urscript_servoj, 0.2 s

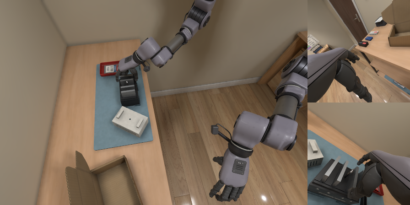R joints -2 8 87 -29 -59 59, 460 -410 125, 6 -9 -99, 67 -73 11, 55, tips 15 -1 124, 25 94 126, 5 44 74, -11 40 66, -27 38 59. L joints 17 -3 82 161 60 -149, 599 164 162, 10 -4 -99, -90 -43 -7, 96, tips 15 12 123, 26 -105 124, 5 -106 125, -16 -106 122, -40 -102 103. Torso joints 777. Base. Camera 782 39 749, -41 -33 -85, -63 77 0
servoj([-0.0344, 0.1343, 1.5157, -0.5066, -1.0237, 1.0333]) # right
rq_move(109) # right
set_thumb([0.015, -0.001, 0.124]) # right
set_index([0.025, 0.094, 0.126]) # right
set_middle([0.005, 0.044, 0.074]) # right
set_ring([-0.011, 0.040, 0.066]) # right
set_little([-0.027, 0.038, 0.059]) # right
servoj([0.2925, -0.0567, 1.4261, 2.8085, 1.0487, -2.6052]) # left
rq_move(0) # left
set_thumb([0.015, 0.012, 0.123]) # left
set_index([0.026, -0.105, 0.124]) # left
set_middle([0.005, -0.106, 0.125]) # left
set_ring([-0.016, -0.106, 0.122]) # left
set_little([-0.040, -0.102, 0.103]) # left
set_torso([0.777])
set_base([0.000, 0.000, 0.0000])

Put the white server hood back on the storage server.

servoj([-0.0383, 0.1464, 1.6622, -0.4525, -1.1404, 0.9435]) # right
set_base([0.000, 0.000, 0.0001])
